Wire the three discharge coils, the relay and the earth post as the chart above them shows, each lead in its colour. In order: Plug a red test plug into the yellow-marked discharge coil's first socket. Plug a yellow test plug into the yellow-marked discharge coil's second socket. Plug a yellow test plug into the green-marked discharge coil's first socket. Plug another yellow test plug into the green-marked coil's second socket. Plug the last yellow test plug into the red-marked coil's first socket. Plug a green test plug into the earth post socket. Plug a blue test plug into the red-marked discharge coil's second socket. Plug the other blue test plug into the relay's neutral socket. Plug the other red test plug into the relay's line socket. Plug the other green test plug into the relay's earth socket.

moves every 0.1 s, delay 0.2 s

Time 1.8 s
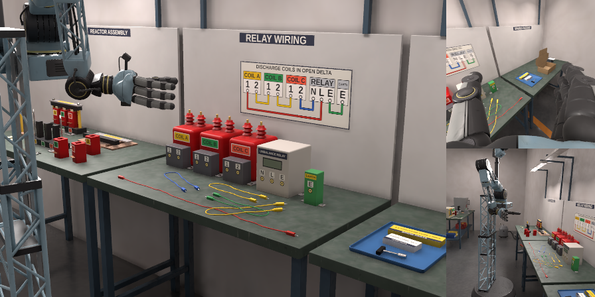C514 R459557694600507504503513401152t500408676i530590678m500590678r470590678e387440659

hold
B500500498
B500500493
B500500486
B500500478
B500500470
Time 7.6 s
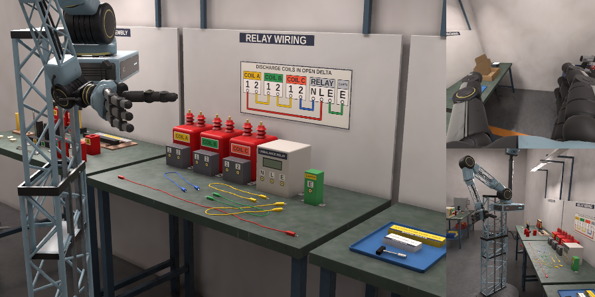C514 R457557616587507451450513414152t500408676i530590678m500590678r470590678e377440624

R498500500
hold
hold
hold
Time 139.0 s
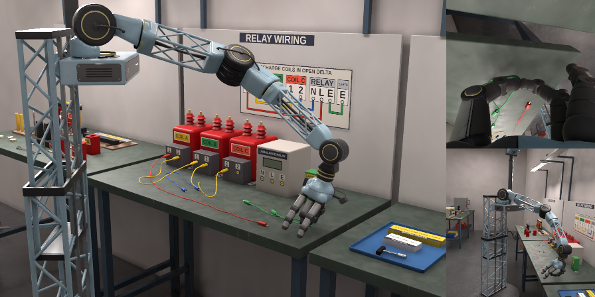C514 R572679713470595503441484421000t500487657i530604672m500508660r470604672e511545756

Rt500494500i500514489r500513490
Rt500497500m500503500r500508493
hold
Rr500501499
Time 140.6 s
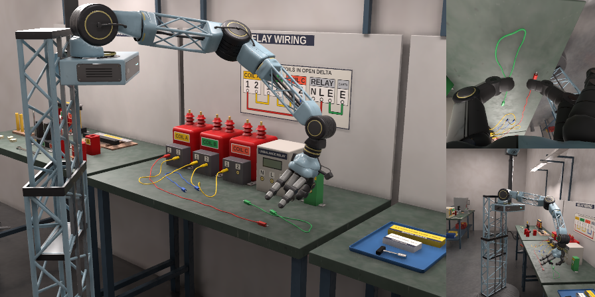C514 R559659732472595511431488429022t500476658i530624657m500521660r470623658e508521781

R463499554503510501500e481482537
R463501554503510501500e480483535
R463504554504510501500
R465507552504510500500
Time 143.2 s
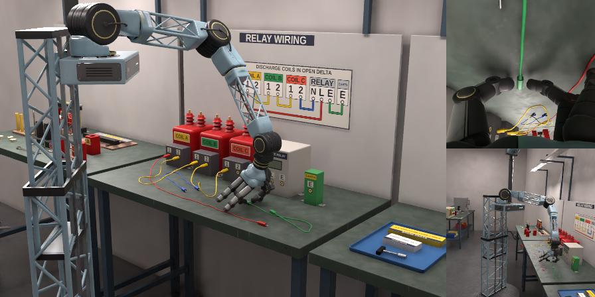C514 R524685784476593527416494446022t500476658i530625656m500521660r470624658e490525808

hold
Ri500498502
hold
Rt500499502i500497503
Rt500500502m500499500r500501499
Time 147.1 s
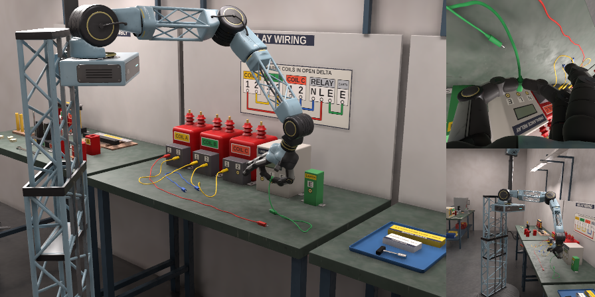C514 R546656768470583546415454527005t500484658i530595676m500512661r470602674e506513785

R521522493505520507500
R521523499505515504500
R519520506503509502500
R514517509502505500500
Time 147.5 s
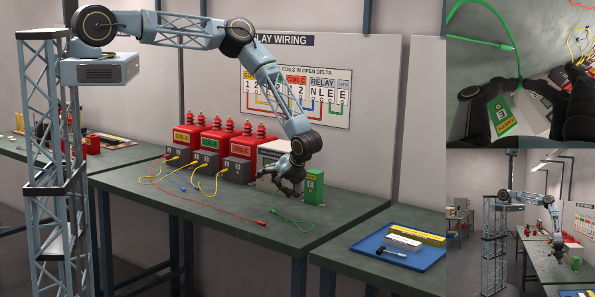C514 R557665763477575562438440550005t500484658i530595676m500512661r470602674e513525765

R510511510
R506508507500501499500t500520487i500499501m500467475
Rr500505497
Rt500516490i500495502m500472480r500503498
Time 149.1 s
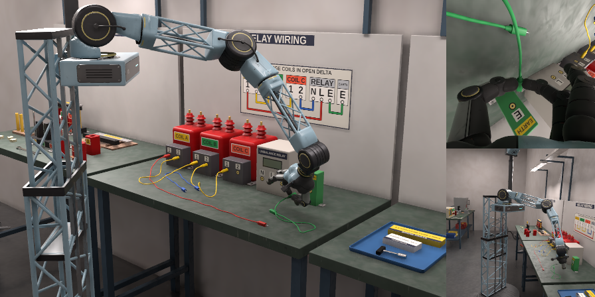C514 R566672769480574565441438552005t500483658i530594676m500512661r470604673e513534760

R516501507t500512493m500479487
R511500504500499499500
R505500502t500511494m500481488
hold
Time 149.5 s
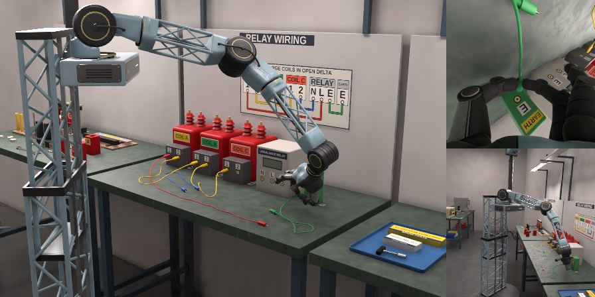C514 R573672772480574565441438552005t500483658i530594676m500512661r470603674e513538758

hold
hold
hold
hold
hold
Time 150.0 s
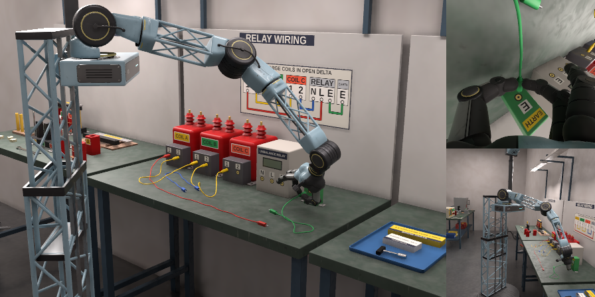C514 R575672772480574564440439552005t500483658i530594676m500512661r470603674e513539758

R504498502
R507496504
R508497505
R506499505
R505501506
R504501506
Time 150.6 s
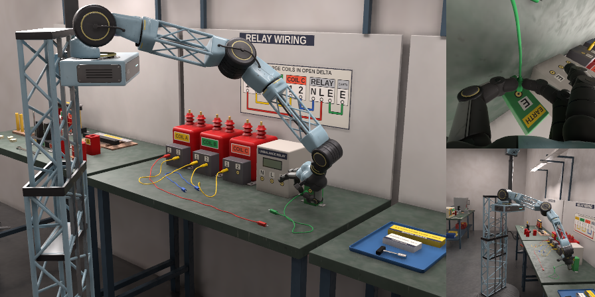C514 R577671774480574564440439552005t500483658i530594676m500512661r470603674e512540757

R503502505
R503501505
R502501504
R503500504
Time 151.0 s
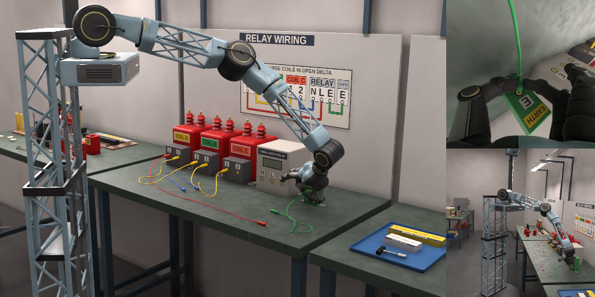C514 R579672776480574564440439552005t500483658i530594676m500512661r470603674e512541757

Rt500513493m500478486
R502500503t500515491m500475483
Rt500517489m500472479
Rt500519488m500469477
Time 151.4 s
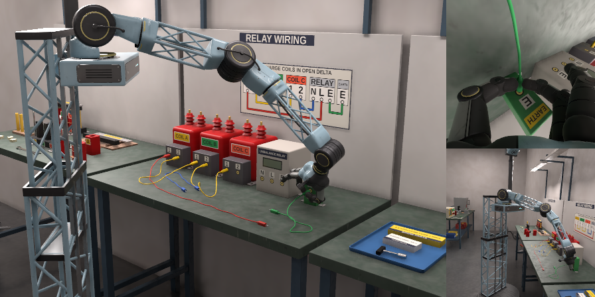C514 R579672777480574564440439552005t500483658i530594676m500512661r470603674e512542756

Rt500521486m500466473
R501500502t500522485m500465472
R503500504
R504499505
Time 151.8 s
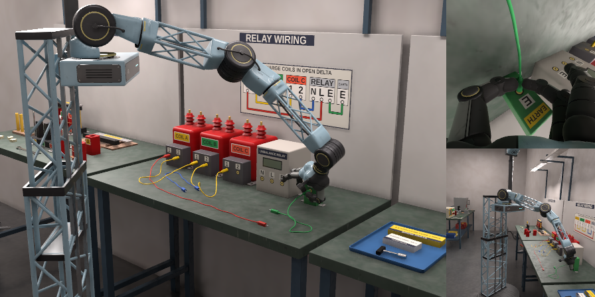C514 R579672777480574565440439552005t500484658i530594676m500512661r470603674e512542757

hold
hold
hold
R503499503t500519488m500469477
Rt500508495m500485492r500502499
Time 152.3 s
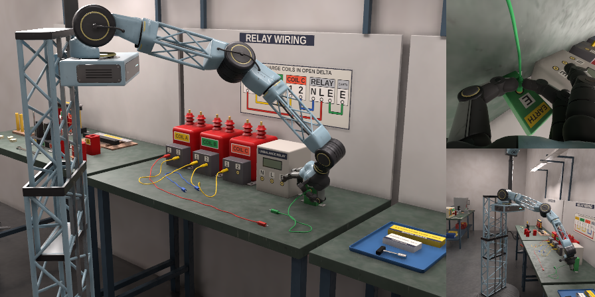C514 R580672778480574564440439552005t500484658i530594676m500512661r470603674e512542756

Rt500499500m500499500r500501500
Rm500501500
R500499501500501500500t500499500
R496500497t500499500m500501500r500499501
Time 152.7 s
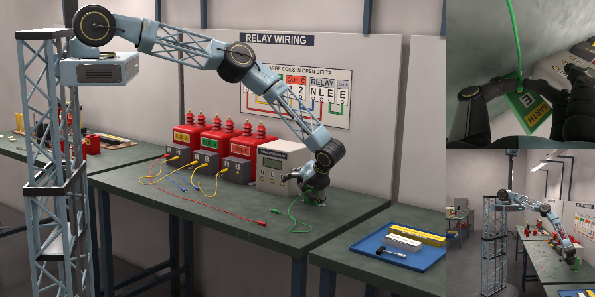C514 R580672778480574564440439552006t500483657i530594676m500512661r470603674e512542756

R492501494t500497500i500504498m500502499r500501499
R490502492501501501500t500495500m500505499r500502499
R491502494t500495500
R493502496500501500500t500497500i500506497r500505497
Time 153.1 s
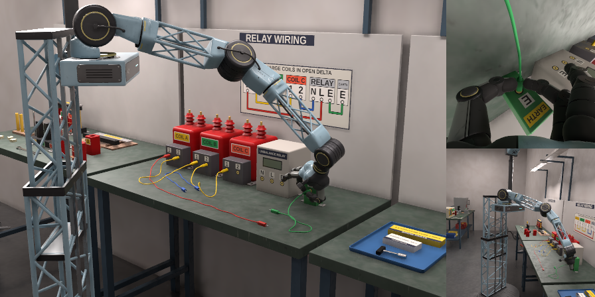C514 R579672777481574565441439552011t500481658i530596675m500515661r470603673e512541757

Rt500501500i500516491m500501500r500510493
Ri500519489r500507495
Rt500502500i500517489m500499499r500512491
Ri500511492r500508493
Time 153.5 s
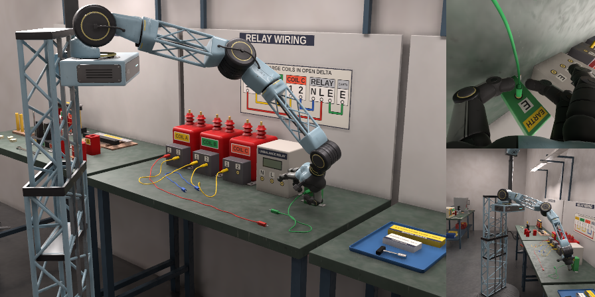C514 R576673775481573565442438553018t500478657i530604671m500519661r470608670e512539758

Rt500501500i500508493m500498499r500512490
Rt500504500m500495500
R501500501r500506495
Rt500504500m500495500
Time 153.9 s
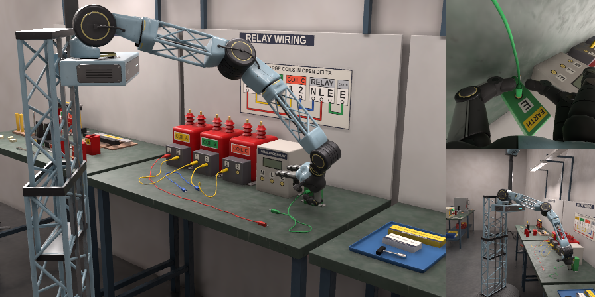C514 R576673775481573565442438553015t500479657i530622659m500518660r470619662e512539758

R500500500t500504500m500495500
Rm500495500
R500500500t500504500m500495500
R502500502t500503498i500499501m500494496r500499501
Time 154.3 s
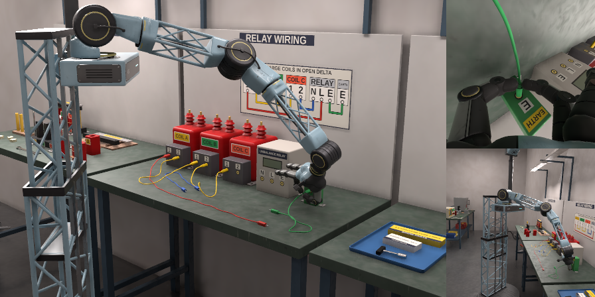C514 R576673775481573565442438553005t500484658i530624657m500512660r470625657e512540758

R503500504t500512493i500496504m500480487r500496503
R505499505t500520486i500493506m500469476r500493506
R506499507t500522485i500492506m500467474r500493506
R507498509i500492506r500492506
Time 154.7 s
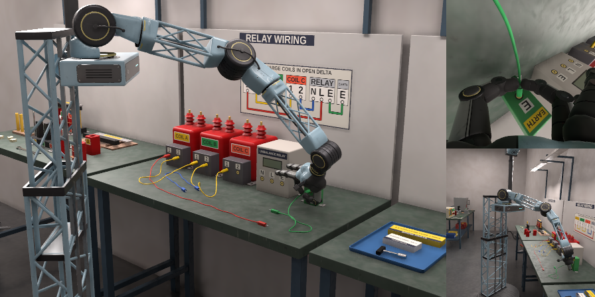C514 R577673775481574565442438553000t500486657i530622659m500509659r470622659e512540757

R508498510i500492506r500492506
R510497512t500521486i500492505r500492506
R510498512i500492505r500492505
R501501501500500500500i500492505r500493504
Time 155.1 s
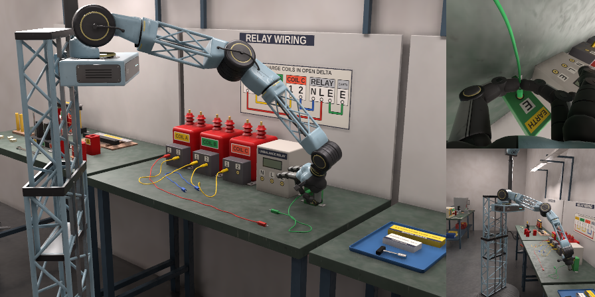C514 R578673776481574565442438553000t500487656i530612667m500508659r470613667e512541757

R500499501i500492505r500496502
Ri500492505r500495503
Ri500492504r500494503
R501500501
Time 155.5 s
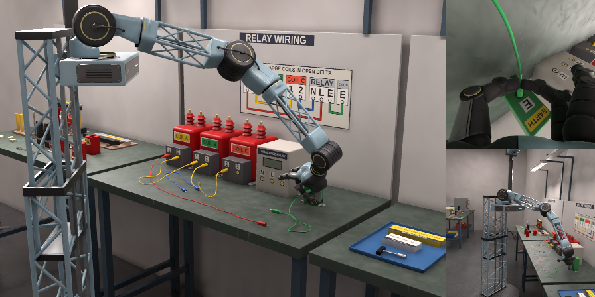C514 R577673776481574565442438553000t500487656i530602673m500508659r470605671e512541758

hold
Ri500498501r500496502
R500499500501500499500
R499499499
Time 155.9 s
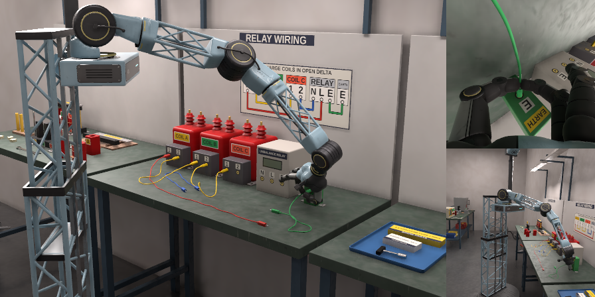C514 R577673776481574565442438553000t500487656i530596676m500508659r470599675e512541757

hold
hold
hold
R499500500t500520487m500469476
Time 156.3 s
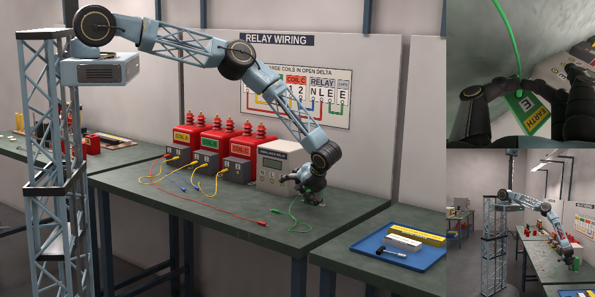C514 R577673776482573566442438553000t500487657i530595676m500508659r470596676e512540757

R500500500t500511492i500509495m500480485r500508496
Rt500496499i500522487m500502497r500520487
R500499500t500485503i500522486m500517501r500521487
Rt500484503i500516489m500519501r500516489
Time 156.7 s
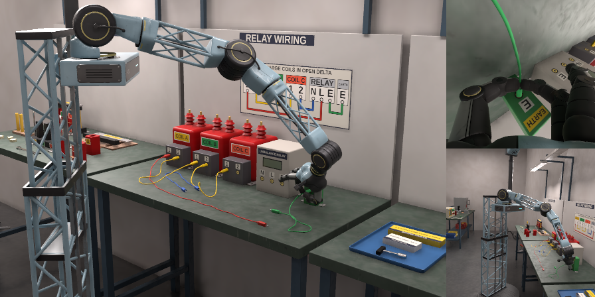C514 R577673776482573566442438553000t500486657i530604672m500509659r470604672e512540757

R501497499t500487502i500512491m500516502r500512491
R500494497t500494500m500506501
R497489494t500499499
R490483492499504500500m500499500
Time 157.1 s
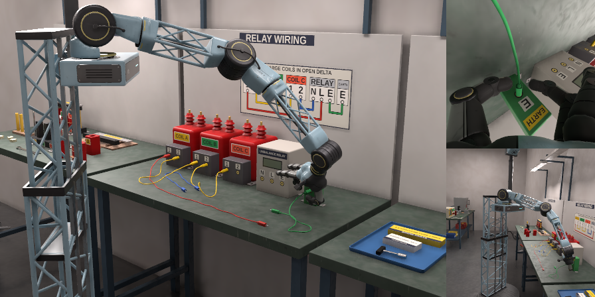C514 R578672776482573566442438553032t500471659i530624658m500527660r470623658e512539757

R484478493498508499500
R478477497498511498500
R473481500498513498500
R471484502497514498500
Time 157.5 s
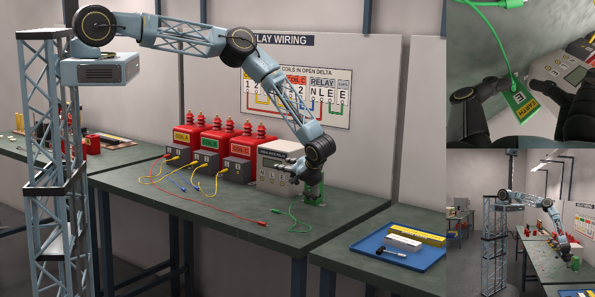C514 R572664773490575566446440559032t500471658i530625657m500526660r470624657e513524765

R467487505496517498500
R463490509496519499500
R458493512496521499500
R455496514494524498500e482469536
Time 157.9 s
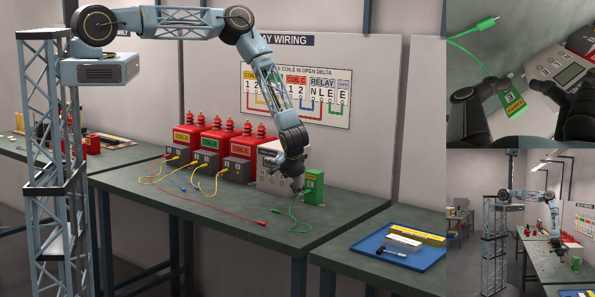C514 R559658775508578562461445574031t500472658i530625657m500526660r470624657e510506776

R453499515493526498500e481470534
R453500518493526499500
R456500518494525500500
R457500519494525501500
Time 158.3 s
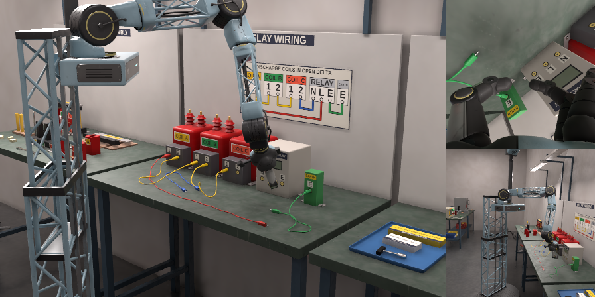C514 R541657781530582549489452587031t500472658i530625657m500526660r470624657e503494789

R458500521494526501500
R459500524493526501500
R459500525493527501500
R461500527493527502500
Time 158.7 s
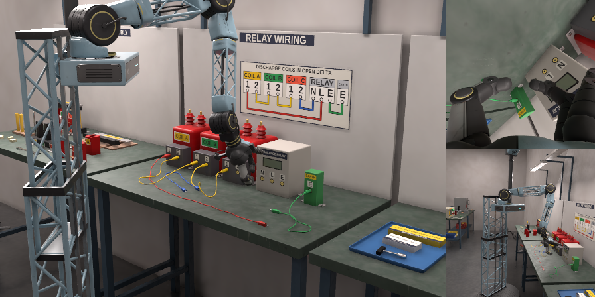C514 R524657788543586528522460589031t500472658i530625657m500526660r470624657e489488808

R463500530494528502500e438490554
R466500531494527503500e435492550
R469500532495525503500
R472500531495523503500
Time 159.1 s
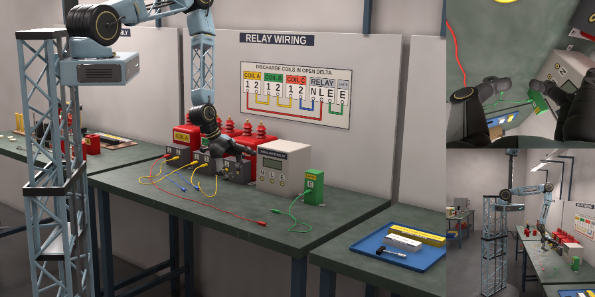C514 R508657798545589503556469577031t500472658i530625657m500526660r470624657e467484828

R475500529496522504500
R476500528496521504500
R478500527497520504500
R476501529497520504500
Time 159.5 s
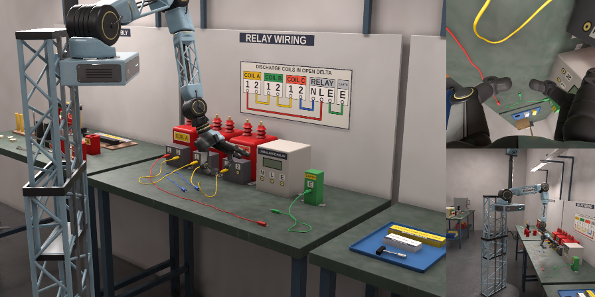C514 R497657809538591484579477557031t500472658i530625657m500526660r470624657e442484842

R476500529498521504500e434519522
R474501531498522505500e444520516
R472503532498525506500e456521511
R471508534498526506500e467524508
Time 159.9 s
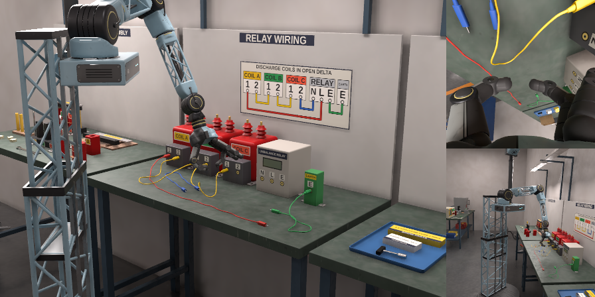C514 R487658818528592473592483535031t500472658i530625657m500526660r470624657e422488849

R472512534499525506500e482524505
R477516530499522506500
R484518523500517505500
R490516516501511503500
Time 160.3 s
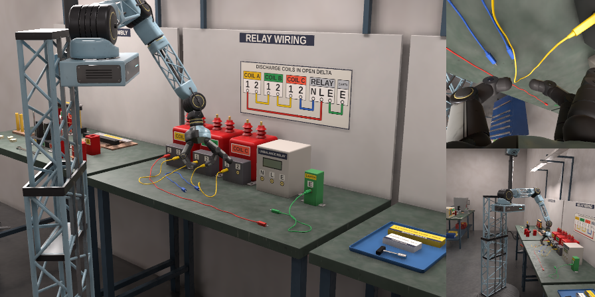C514 R474662833506593463600492496031t500472658i530625657m500526660r470625657e407500853

R495513507
R499508502501502501500
hold
R501501500500500500500
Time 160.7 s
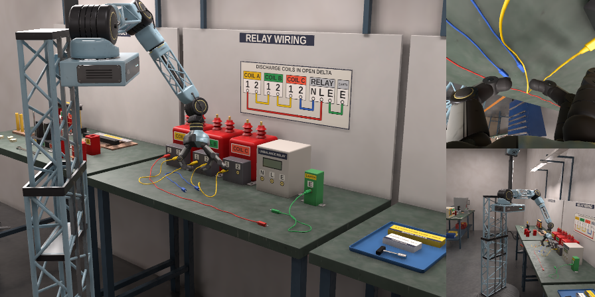C514 R471668837500593463599495486031t500472658i530625657m500526660r470625657e409505853

R500500500
hold
hold
hold
